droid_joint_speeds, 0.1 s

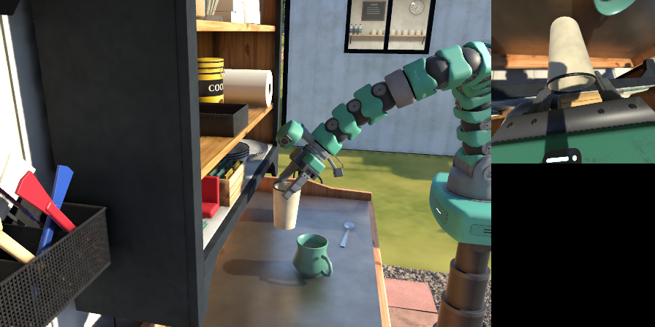R joints -12 7 -29 26 -77 -9 124, 603 328 206, 61 28 -74, -42 91 0, 73. Torso joints 407. Camera 461 1366 613, 22 -93 -31, -97 -23 0

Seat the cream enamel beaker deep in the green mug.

[-0.58, -0.04, 0.17, 0.10, 0.11, 0.02, -0.41, 0.42, -0.005]
